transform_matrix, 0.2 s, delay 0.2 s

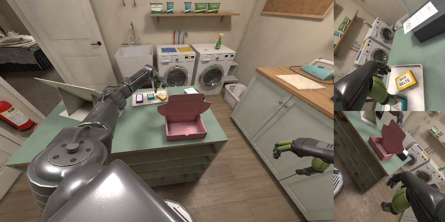R 466 -195 1017, -1 -1 -100, 38 93 -2, 49, tips 15 15 125, 24 79 125, 6 79 125, -10 40 66, -22 39 59. L 640 540 940, 3 23 -97, -100 2 -2, 71, tips 15 -3 125, 23 -90 126, 6 -90 125, -10 -40 66, -22 -39 60. Base. Head 37 44. Camera 89 51 1417, 57 43 -70, 60 -80 0
right matrix: -0.926 0.377 -0.008 0.466 0.377 0.926 -0.014 -0.195 0.002 -0.016 -1.000 1.017; gripper: 0.049; thumb: 0.015 0.015 0.125; index: 0.024 0.079 0.125; middle: 0.006 0.079 0.125; ring: -0.010 0.040 0.066; little: -0.022 0.039 0.059
left matrix: -0.014 -1.000 0.026 0.640 -0.972 0.020 0.235 0.540 -0.235 -0.021 -0.972 0.940; gripper: 0.071; thumb: 0.015 -0.003 0.125; index: 0.023 -0.090 0.126; middle: 0.006 -0.090 0.125; ring: -0.010 -0.040 0.066; little: -0.022 -0.039 0.060
base: 0.000 0.000 0.000
head: 0.649 0.768

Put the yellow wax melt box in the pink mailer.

right gripper: 0.050; index: 0.024 0.078 0.125; little: -0.021 0.039 0.059
left matrix: -0.130 -0.991 0.036 0.646 -0.957 0.134 0.256 0.531 -0.259 -0.001 -0.966 0.941; gripper: 0.072; index: 0.023 -0.091 0.126; little: -0.021 -0.039 0.060
